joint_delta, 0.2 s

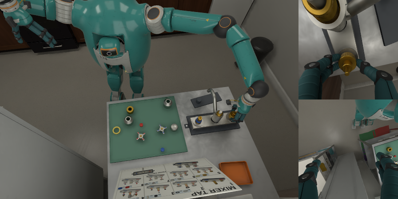R joints 120 86 -66 117 132 -110 -24, 289 -247 389, 0 0 -100, 0 100 0, 126, tips 0 -75 146, 12 74 147, -12 74 147. L joints 77 96 -99 62 -62 70 154, 368 685 75, 0 1 -100, -100 4 0, 33, tips 0 25 146, 12 -26 147, -12 -25 147. Torso joints 485. Base. Camera 795 306 877, -50 -7 -86, -13 99 -1

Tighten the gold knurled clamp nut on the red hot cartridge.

L484503523504493501278484t500482493i500514495m500514495 B500500500
